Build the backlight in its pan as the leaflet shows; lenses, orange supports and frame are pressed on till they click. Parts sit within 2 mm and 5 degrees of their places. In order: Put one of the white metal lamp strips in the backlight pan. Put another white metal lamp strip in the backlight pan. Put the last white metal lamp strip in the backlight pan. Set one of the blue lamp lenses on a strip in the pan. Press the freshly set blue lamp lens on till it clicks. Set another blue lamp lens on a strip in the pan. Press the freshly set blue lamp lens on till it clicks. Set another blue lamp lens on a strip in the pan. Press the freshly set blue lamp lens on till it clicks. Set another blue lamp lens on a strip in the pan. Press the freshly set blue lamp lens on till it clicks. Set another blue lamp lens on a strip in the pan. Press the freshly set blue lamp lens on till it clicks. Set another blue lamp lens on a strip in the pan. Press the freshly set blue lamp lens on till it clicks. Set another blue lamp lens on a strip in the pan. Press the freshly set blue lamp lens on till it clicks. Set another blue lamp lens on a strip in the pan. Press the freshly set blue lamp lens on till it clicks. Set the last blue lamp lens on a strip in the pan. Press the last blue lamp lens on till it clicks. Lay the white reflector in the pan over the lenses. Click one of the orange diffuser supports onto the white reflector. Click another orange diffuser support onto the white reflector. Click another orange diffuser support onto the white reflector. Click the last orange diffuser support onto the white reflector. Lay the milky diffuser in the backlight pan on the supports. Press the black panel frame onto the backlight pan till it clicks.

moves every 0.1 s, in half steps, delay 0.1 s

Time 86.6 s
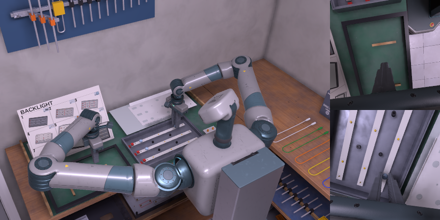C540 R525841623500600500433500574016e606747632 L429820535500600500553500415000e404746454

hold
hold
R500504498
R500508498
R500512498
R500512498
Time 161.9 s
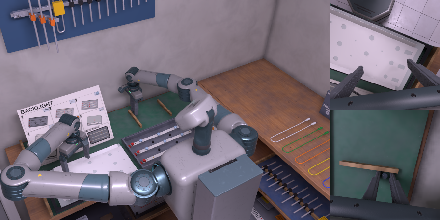C540 R465845654500600500447500585028e538767610 L409820527500600500452500412128e383748446

R504502498
R504500498500500500472
hold
hold
hold
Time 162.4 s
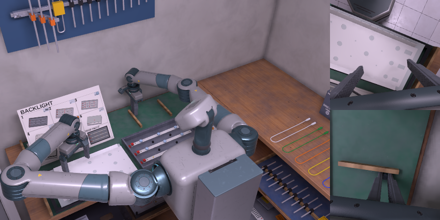C540 R465846654500600500447500585016e538768609 L410820526500600500452500412128e383748446

hold
hold
hold
hold
R506496499
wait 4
R504476498
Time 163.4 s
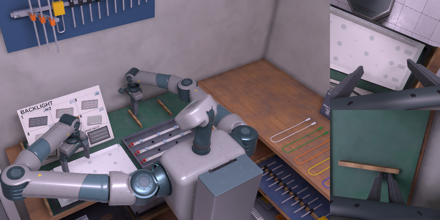C540 R466846654500600500447500585016e538767610 L410820526500600500452500412128e383748446

R505454493
R511430475
R521422450
R532438418
R543462389e584458536
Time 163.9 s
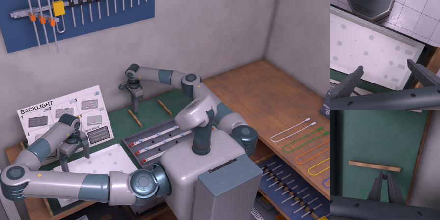C540 R467835648500600501447499585016e546760614 L409820526500600500452500412128e383748446

R549484370e586470531
R552494360e573474525
R553498354e564480520
R555500352e554482515
R555500352
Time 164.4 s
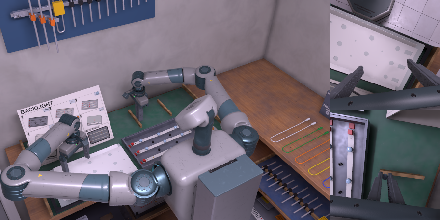C540 R477833619500600501447499585016e561753619 L409820526500600500452500412128e383748446

R553500354
R553500354
R553500354
R553500354
R553500354e492488497
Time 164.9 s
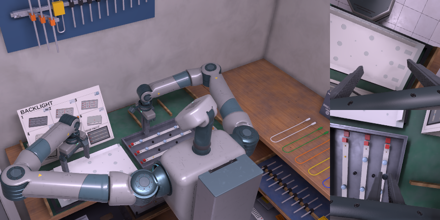C540 R486833594500600501447499585016e566751620 L410820526500600500452500412128e383748446

R552500356
R550502360
R541514385
R531528414
R521542446
